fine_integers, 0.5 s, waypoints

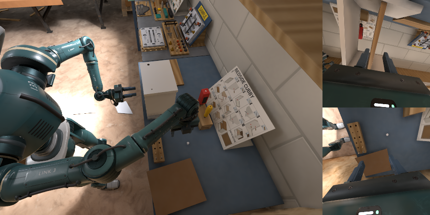R 626 -86 1095, 1 -4 -100, 100 6 1, 70. L 421 283 961, 100 4 -2, -4 100 0, 40. Base. Camera 495 -328 1712, 9 53 -85, 99 -15 1
62648,-8562,109548,21299,22563,-321,6982,42119,28301,96118,-317,15875,277,3982,0,0,0

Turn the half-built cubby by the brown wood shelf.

62646,-8576,109561,21309,22568,-293,6982,55640,27779,96131,-113,15703,88,3982,8,6,0
